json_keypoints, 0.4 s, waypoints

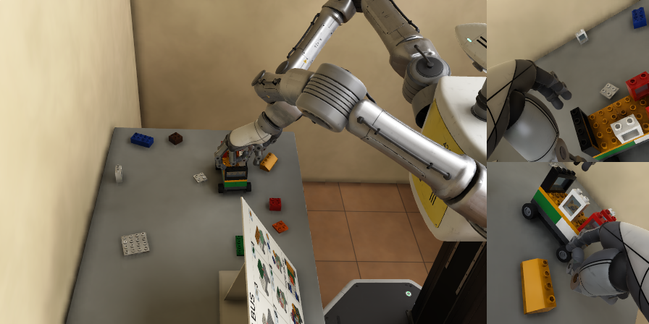R 475 -352 28, 14 2 -99, 88 45 14, 0, tips 27 86 102, 31 119 131, 5 43 70, -11 41 63. L 556 -198 123, 1 -7 -100, -99 -15 0, 78, tips 11 -5 133, 26 -102 135, 7 -96 135, -11 -43 71. Base. Camera 642 878 1076, -7 -75 -66, -100 4 6
{"right": {"points": [457.4, -353.9, 146.6, 466.0, -356.5, 26.5, 483.6, -347.5, 29.3], "thumb": [27.3, 85.7, 101.7], "index": [30.9, 119.0, 131.1], "middle": [5.2, 43.3, 70.0], "ring": [-10.8, 40.7, 63.5]}, "left": {"points": [554.2, -190.4, 243.1, 507.6, -205.6, 123.2, 604.3, -190.9, 123.6], "thumb": [11.2, -5.0, 133.4], "index": [25.9, -102.0, 135.2], "middle": [7.0, -96.0, 135.3], "ring": [-10.8, -43.3, 71.1]}, "base": [0.0, 0.0, 0.000]}

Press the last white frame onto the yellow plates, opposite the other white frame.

{"right": {"points": [457.8, -354.2, 145.0, 465.5, -356.8, 24.8, 483.1, -347.6, 27.4], "thumb": [27.3, 85.8, 102.3], "index": [30.8, 116.2, 131.8], "middle": [5.4, 43.2, 68.8], "ring": [-10.9, 40.9, 63.7]}, "left": {"points": [554.1, -191.0, 252.0, 508.2, -206.0, 132.2, 602.8, -191.6, 132.3], "thumb": [11.1, -5.9, 133.4], "index": [25.8, -97.2, 135.2], "middle": [7.1, -95.7, 134.9], "ring": [-10.8, -43.2, 71.2]}, "base": [0.0, -0.1, 0.000]}
